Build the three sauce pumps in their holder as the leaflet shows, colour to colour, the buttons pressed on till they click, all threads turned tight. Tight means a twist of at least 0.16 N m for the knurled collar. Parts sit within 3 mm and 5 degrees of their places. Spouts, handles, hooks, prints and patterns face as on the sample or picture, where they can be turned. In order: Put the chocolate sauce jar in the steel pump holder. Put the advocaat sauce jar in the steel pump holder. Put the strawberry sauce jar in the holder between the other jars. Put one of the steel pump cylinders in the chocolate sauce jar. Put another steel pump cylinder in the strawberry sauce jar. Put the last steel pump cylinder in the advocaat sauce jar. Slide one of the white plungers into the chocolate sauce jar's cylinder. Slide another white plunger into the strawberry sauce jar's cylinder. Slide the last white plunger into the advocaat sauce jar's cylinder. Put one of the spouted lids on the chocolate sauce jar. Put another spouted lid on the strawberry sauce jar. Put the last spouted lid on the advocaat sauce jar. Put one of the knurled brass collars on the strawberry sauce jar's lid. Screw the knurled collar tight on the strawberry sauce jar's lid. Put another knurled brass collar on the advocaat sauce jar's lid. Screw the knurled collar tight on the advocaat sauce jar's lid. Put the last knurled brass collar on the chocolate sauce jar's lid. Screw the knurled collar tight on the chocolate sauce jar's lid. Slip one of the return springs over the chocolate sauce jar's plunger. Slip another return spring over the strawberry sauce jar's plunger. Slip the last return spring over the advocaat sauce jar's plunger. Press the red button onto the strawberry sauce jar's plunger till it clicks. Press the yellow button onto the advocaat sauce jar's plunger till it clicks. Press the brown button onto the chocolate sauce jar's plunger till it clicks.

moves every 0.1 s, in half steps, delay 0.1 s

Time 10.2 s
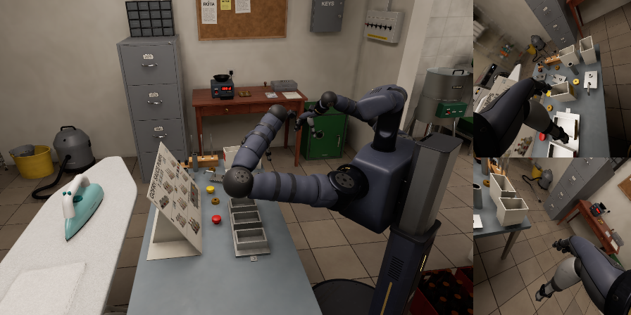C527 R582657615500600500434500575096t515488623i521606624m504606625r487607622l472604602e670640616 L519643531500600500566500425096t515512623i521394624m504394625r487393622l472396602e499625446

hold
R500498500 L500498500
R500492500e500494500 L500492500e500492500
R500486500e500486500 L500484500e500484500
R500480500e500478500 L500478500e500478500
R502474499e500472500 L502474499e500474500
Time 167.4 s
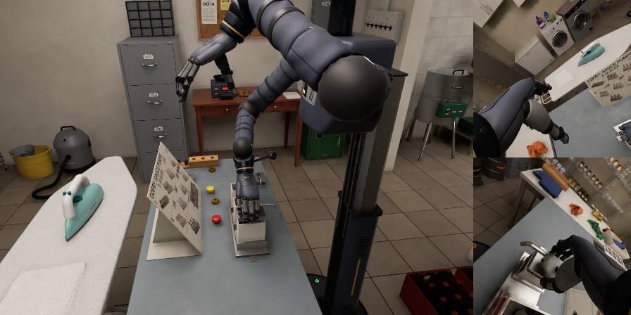C527 R510667465501600499514499401052t515512624i521579626m504579625r488579622l472575609e510611568 L483552427500600500599500512096t515512623i521394624m504394625r487393622l472396602e542533362

hold
hold
hold
R500500500496496495500
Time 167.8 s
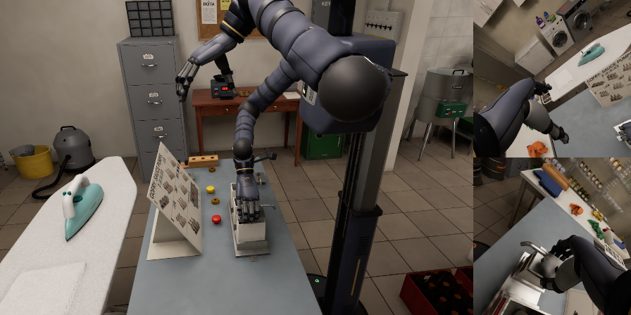C527 R510667465500600499514499401052t515512624i521579626m504579625r488579622l472575609e510611568 L483552427500600500599500512096t515512623i521394624m504394625r487393622l472396602e542533362

R500500500494496492500
R498500501494498492500
R498502501
R498504501499500498500
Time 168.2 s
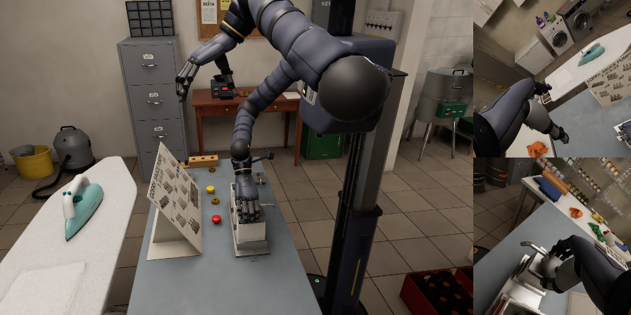C527 R510668465505600495516495401052t515512624i521579626m504579625r488579622l472575609e509611569 L483552427500600500599500512096t515512623i521394624m504394625r487393622l472396602e542533362

R501504502499500498500
R498502504
R495502504
R496502501503500503500
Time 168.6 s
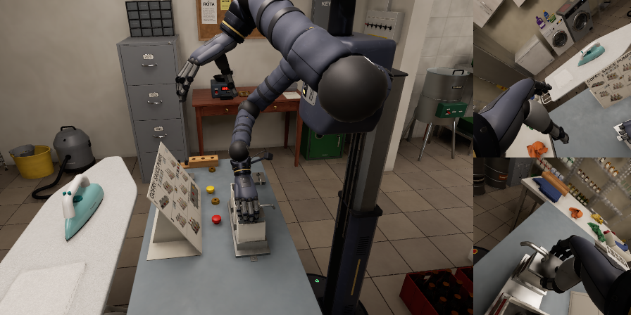C527 R510669465506600495516494401052t515512624i521579626m504579625r488579622l472575609e510611569 L483552427500600500599500512096t515512623i521394624m504394625r487393622l472396602e542533362

R500504500508500507500
R503506497508500507500
R503506497507500505500
R503506497
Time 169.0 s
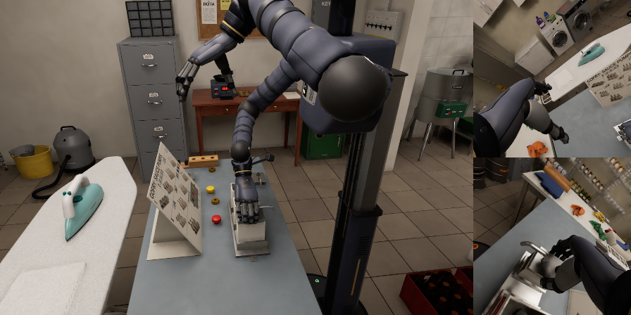C527 R510670465502600499516499401052t516512624i521579626m504579625r488579622l472575609e509611568 L483552427500600500599500512096t515512623i521394624m504394625r487393622l472396602e542533362

R503504497
R503502500
hold
R500500500
R500500500
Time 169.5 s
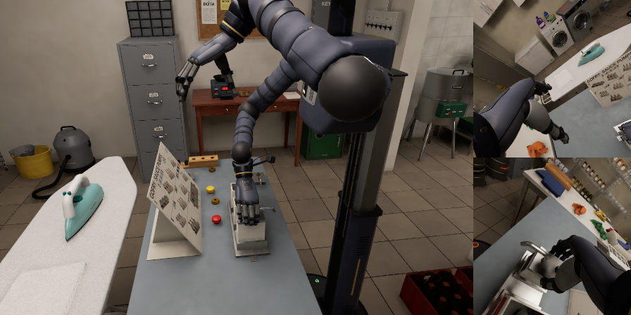C527 R510671465502600500516500401052t516512624i521579626m504579625r488579622l472575609e510612567 L483552427500600500599500512096t515512623i521394624m504394625r487393622l472396602e542533362

Rt500523496i499487498m500492498r500497499
Rt500508500i500496500m500497500r500499500
Rt500499500i500501500m500501500r500501500l500501500
Rt500498500i500502500m500502500r500503500l500503500
Rt500498500i500504500m500504500r500504500l500504500
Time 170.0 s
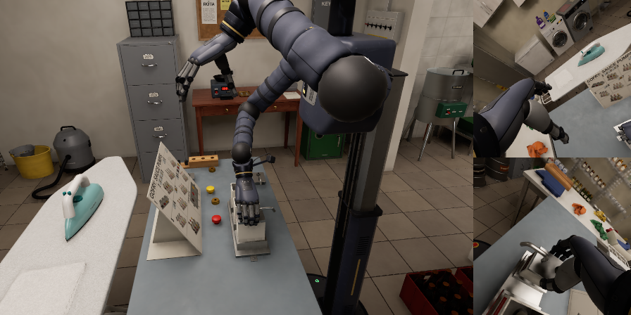C527 R510671465502600500516500401056t516510625i521581626m504580626r488580622l472575609e510612567 L483552427500600500599500512096t515512623i521394624m504394625r487393622l472396602e542533362

Rt500497500i500504500m500504500r500505500l500505500
Rt500494500i500507500m500507500r500507500l500513499
Rt500496500
Ri500503500
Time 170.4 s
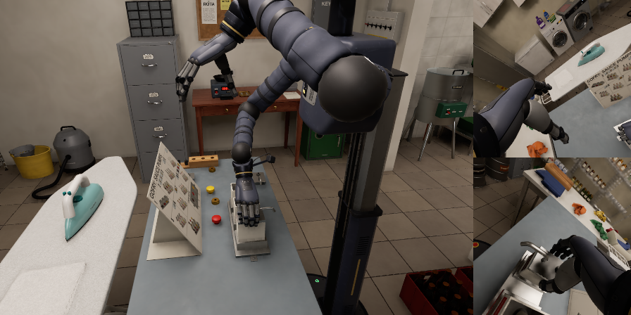C527 R510671465502600500516500401067t516505625i521587626m504587626r488587622l472586609e510612567 L483552427500600500599500512096t515512623i521394624m504394625r487393622l472396602e542533362

hold
Rt500501500
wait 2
R500494500t500498500i500502500m500502500r500503500l500503499
R500484500
R500460500r500502500
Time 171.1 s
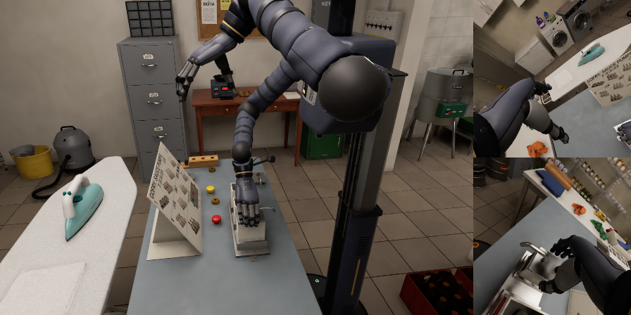C527 R510670465502600500516500401070t515504625i521589626m504590626r487590622l472592608e509612567 L483552427500600500599500512096t515512623i521394624m504394625r487393622l472396602e542533362

R500434503500504500500
R496408514500518500500e485476523
R490394529500530500500
R479402553501538502500
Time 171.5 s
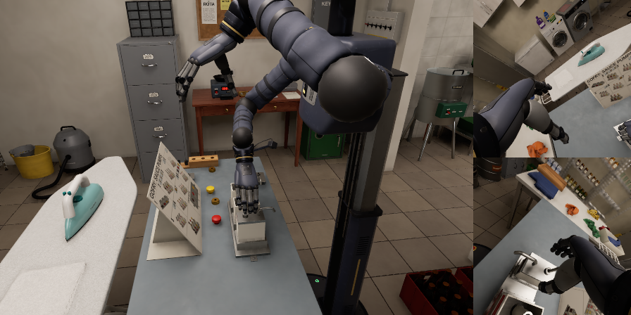C527 R509654467501600500507500400072t515503625i521590626m504590625r487591622l472593608e507608569 L483552426500600500599500512096t515512623i521394624m504394625r487393622l472396602e542533362

R470424578501542502500
R464458599500544500500
R464488611502546499500
R466514614502550499500
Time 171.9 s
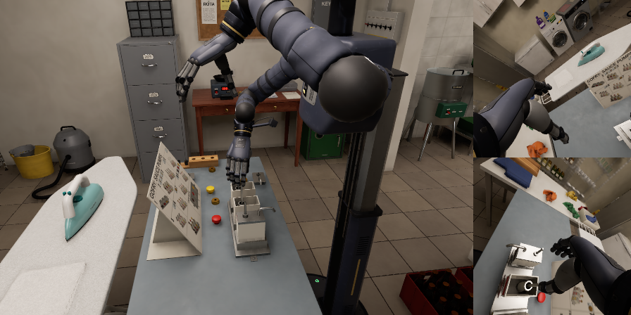C527 R502640485501600500475500403072t515503625i521590626m504590625r487591622l472593608e510603585 L483552427500600500599500512096t515512623i521394624m504394625r487393622l472396602e542533362

R471528613501550502500
R475538613501550502500
R481544610503552500500
R489548611503552500500
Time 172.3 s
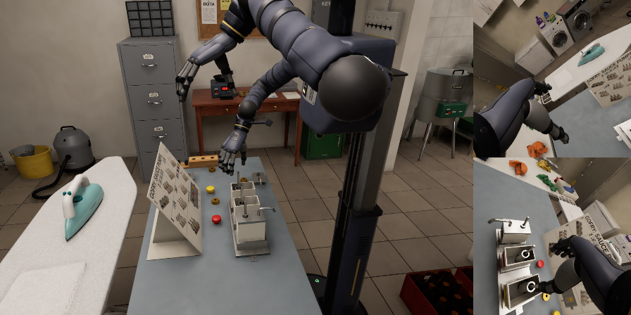C527 R496647510501600500440500420072t515503625i521590626m504590625r487591622l472593608e526597606 L483552427500600500599500512096t515512623i521394624m504394625r487393622l472396602e542533362

R497550611501550502500
R507552610501550502500
R514550610500550500500e557452542
R525546608500548500500e547446536
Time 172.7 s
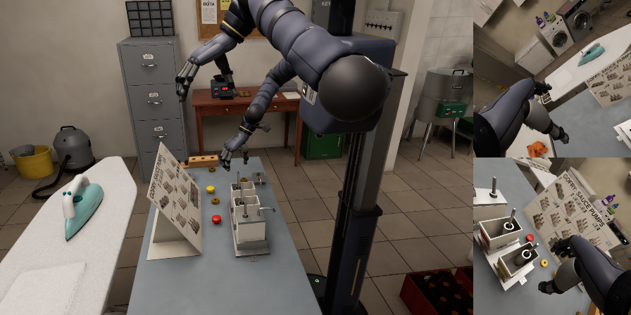C527 R496657534500600500415500448072t515503625i521590626m504590625r487591622l472593608e543588619 L483552427500600500599500512096t515512623i521394624m504394625r487393622l472396602e542533362

R535538608501546502500e544442532
R550532604501544502500e535438528
R560530600500540500500
R566540591500532500500
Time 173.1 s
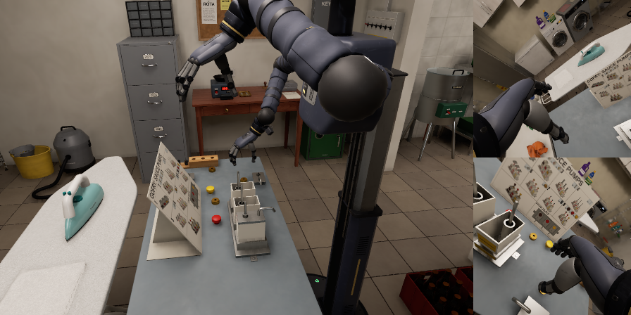C527 R505665557500600500402500479072t515503625i521590626m504590625r487591622l472593608e552575626 L483551427500600500599500512096t515512623i521394624m504394625r487393622l472396602e542533362

R564556579500524500500
R557574562500514500500
R546582548
R532568531
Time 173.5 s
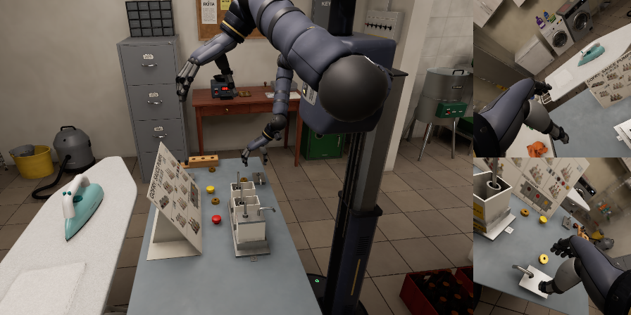C527 R519679573500600500400500494072t515503625i521590626m504590625r487591622l472593608e556570628 L483552427500600500599500512096t515512623i521394624m504394625r487393622l472396602e542533362

R519546518
R508522507
hold
hold
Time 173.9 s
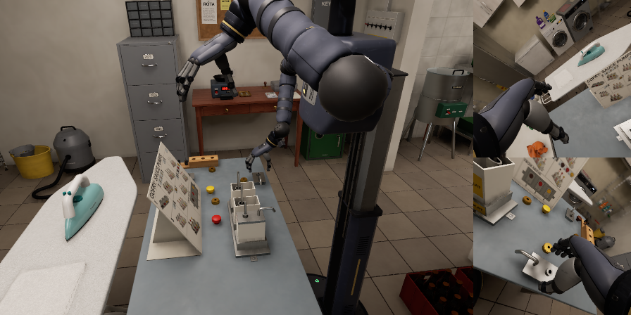C527 R522687576500600500400500494072t515503625i521590626m504590625r487591622l472593608e560576626 L483551427500600500599500512096t515512623i521394624m504394625r487393622l472396602e542533362

hold
hold
hold
R500512500
R498526501
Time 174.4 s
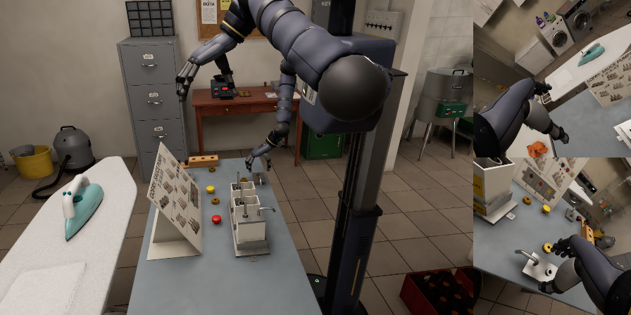C527 R522688576500600500400500494072t515503625i521590626m504590625r487591622l472593608e560576626 L483552427500600500599500512096t515512623i521394624m504394625r487393622l472396602e542533362

R500536500
R500540500
R500536500
R500528500
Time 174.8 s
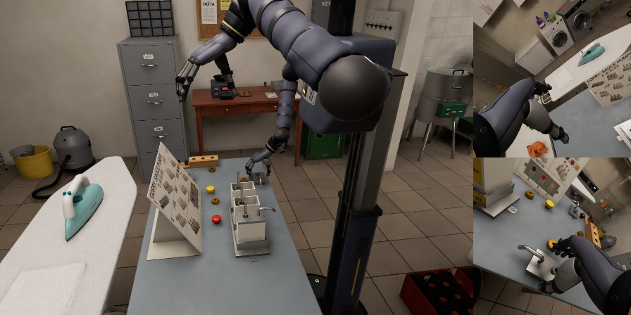C527 R522696576500600500400500494072t515503625i521590626m504590625r487591622l472593608e562582624 L483552427500600500599500512096t515512623i521394624m504394625r487393622l472396602e542533362

R500520500
R500512500
hold
R500502500
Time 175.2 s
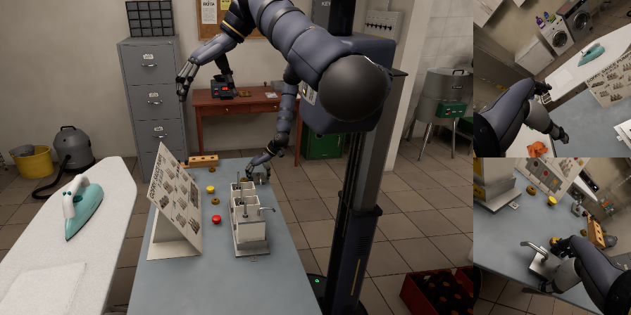C527 R522699576500600500400500494072t515503625i521590626m504590625r487591622l472593608e563586622 L483552427500600500599500512096t515512623i521394624m504394625r487393622l472396602e542533362

hold
R500500500
Rt500503500i500498500m500496500r500496500l500491502
Rt500511500i500490500m500488500r500489500l500484502
Rt500511500m500488500r500489500
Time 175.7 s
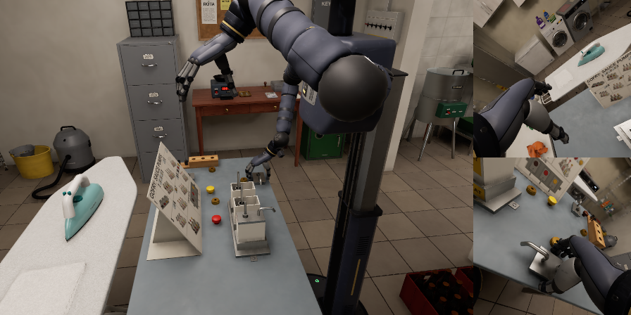C527 R522700576500600500400500494071t515504625i521590626m504590626r487591622l472591608e563586622 L483552427500600500599500512096t515512623i521394624m504394625r487393622l472396602e542533362

Rt500511500i500491500m500489500r500488500l501496500
Rt500502500i500500499m500499500r500496500
Rt500514498i500496499m500497498
Rt500526496i500491499m500495498r500497499
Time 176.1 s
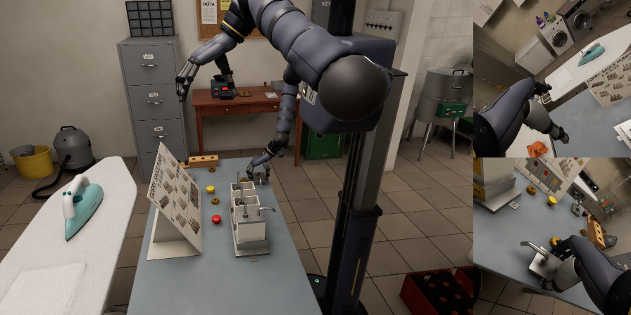C527 R522699577500600500400500494055t516510625i521581626m504580626r487579622l473579609e563586622 L483552427500600500599500512096t515512623i521394624m504394625r487393622l472396602e542533362

Rt500529494i500488499m500493498
R500498500t500530494i500484498m500488498l500499500
R500494500l500496500
R500488497
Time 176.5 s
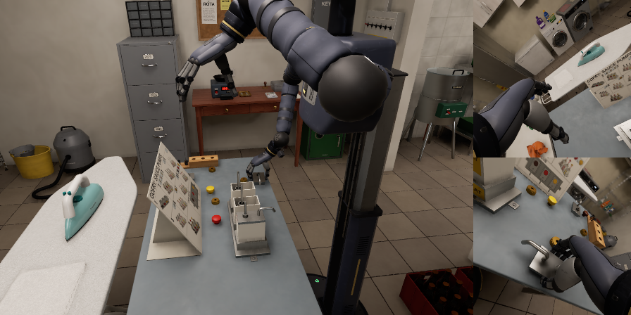C527 R522700577500600500400500494053t516514624i521581625m504581625r487580622l473580609e563586622 L483552427500600500599500512096t515512623i521394624m504394625r487393622l472396602e542533362

R501474489500494500500
R502458478500484500500
R506440454500472500500
R509430428500460500500
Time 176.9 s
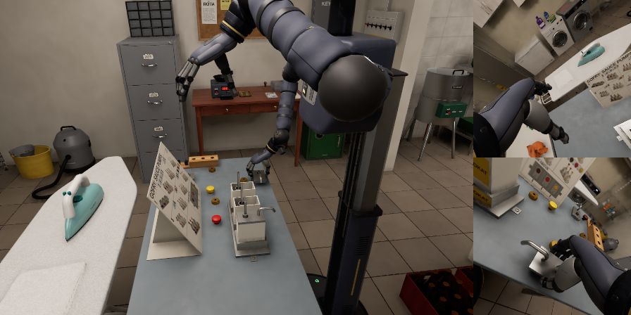C527 R522694574500600500401500488053t516513625i521581625m504580625r487580622l473576609e562582624 L483552427500600500599500512096t515512623i521394624m504394625r487393622l472396602e542533362

R511426414500448500500
R514426409500442500500
R515426411500440500500
R515426413500438500500
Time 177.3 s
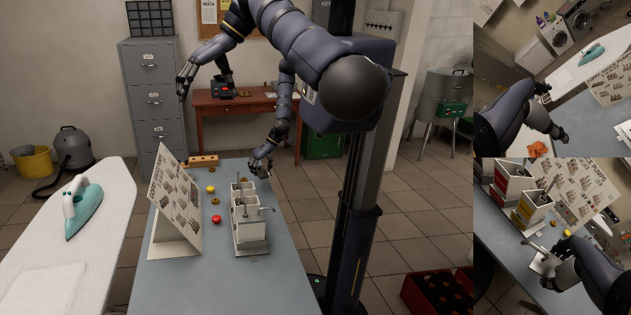C527 R525679557500600501411500454053t516513625i521581625m504580625r487580622l473576609e558576626 L483552427500600500599500512096t515512623i521394624m504394625r487393622l472396602e542533362

R507428413500438500500
R495434411499440498500t499530493m501489498
R483440411499440498500
R474444410498440501500e433534474
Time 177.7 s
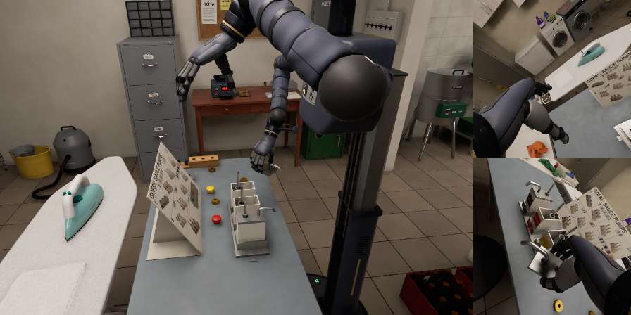C527 R526663538500600501441501420053t516513625i521581625m504580625r487580622l473576609e551575626 L483551427500600500599500512096t515512623i521394624m504394625r487393622l472396602e542533362

R466448404498440501500
R459450402500440500500
R455452400499442498500
R451456398499448498500
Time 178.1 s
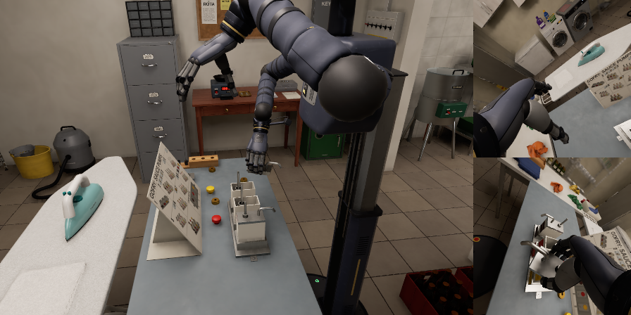C527 R519652517499600500482500402052t515513624i521581625m504580626r487580622l473576609e533584618 L483551427500600500599500512096t515512623i521394624m504394625r487393622l472396602e542533362

R450464399500462500500
R453476407500478500500
R469498435500490500500
R484516467
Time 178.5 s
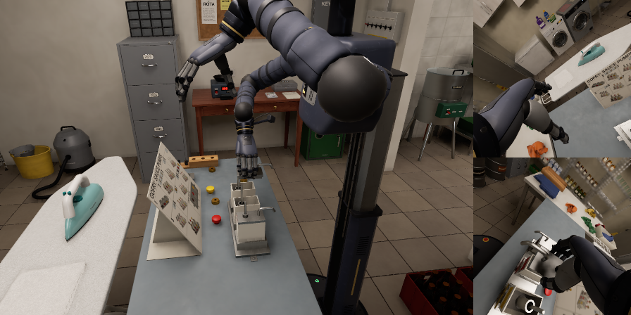C527 R509645496500600500511500401052t515513624i521581625m504580626r487580622l473576609e511591598 L483552427500600500599500512096t515512623i521394624m504394625r487393622l472396602e542533362

R495514491
R500504500
hold
hold
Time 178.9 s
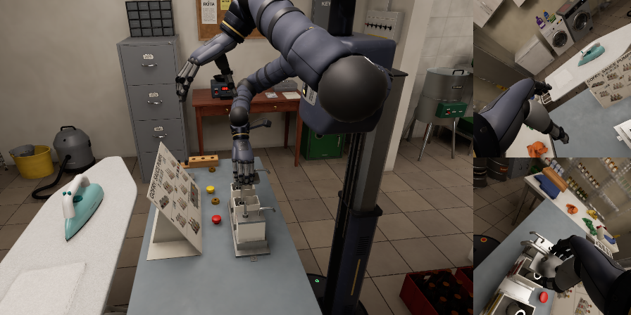C527 R506647492500600500513500401052t515513624i521581625m504580626r487580622l473576609e509594594 L483551427500600500599500512096t515512623i521394624m504394625r487393622l472396602e542533362

hold
R500500500
R501502502500498500500
R501506502499496498500
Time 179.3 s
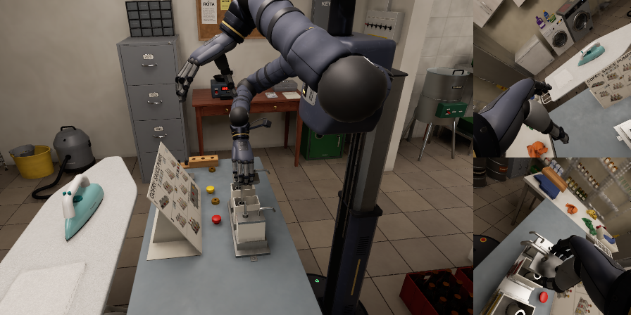C527 R506647491500600500512500401052t515513624i521581625m504580626r487580622l473576609e509594594 L483552426500600500599500512096t515512623i521394624m504394625r487393622l472396602e542533362

R502510499499496498500
R502514499499496498500
R502512499
R500510500
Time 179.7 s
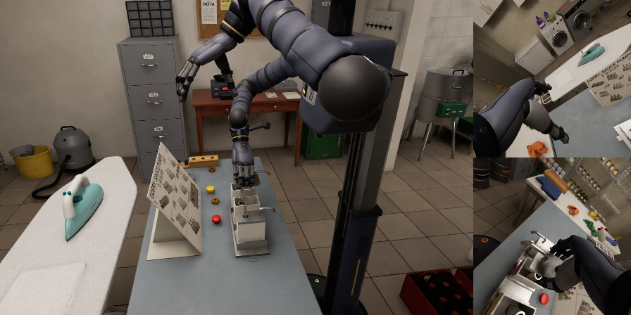C527 R507650491500600499515499401052t515513624i521581625m504580626r487580622l473576609e509594593 L483552427500600500599500512096t515512623i521394624m504394625r487393622l472396602e542533362

R500510500
R500510500
R500512500
R500516500
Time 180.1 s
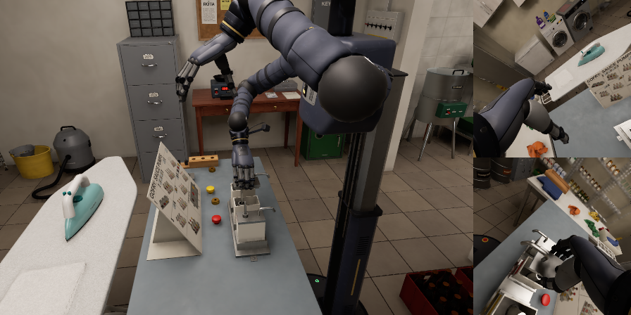C527 R507652491501600499516499401052t515513624i521581625m504580626r487580622l473576609e509595593 L483552427500600500599500512096t515512623i521394624m504394625r487393622l472396602e542533362

R500522500
R500530500
R503536500
R501542502
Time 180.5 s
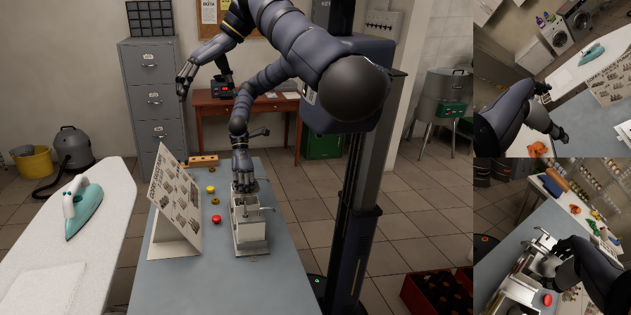C527 R506657491501600499516499401052t515513624i521581625m504580626r487580622l473576609e510597593 L483552427500600500599500512096t515512623i521394624m504394625r487393622l472396602e542533362

R500540500
R500530500
R500516500
R500510500
